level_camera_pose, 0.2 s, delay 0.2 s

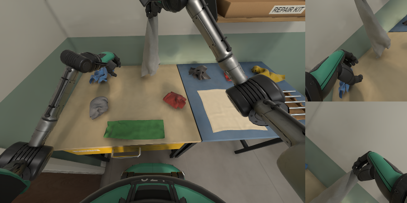R -10 132 559, -24 79 57, -32 -62 72, 0, tips 15 48 120, 22 55 125, 4 55 124, -13 51 122, -27 53 109. L -189 330 451, 8 94 33, -19 34 -92, 41, tips 15 -19 124, 21 -75 125, 4 -75 125, -13 -76 122, -28 -78 109. Base. Head 0 46. Camera 1282, 0 80 60, 100 0 0
R497533390476579557468438572000t500500500i500500500m500500500r500500500l500500500 L453583363508594533481534408041t500500500i500500500m500500500r500500500l500500500 B500500500 E500500

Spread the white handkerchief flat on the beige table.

R497533390476579556468439572000t504518490i498485494m500494497 L453580363508594533481534408042m500501500
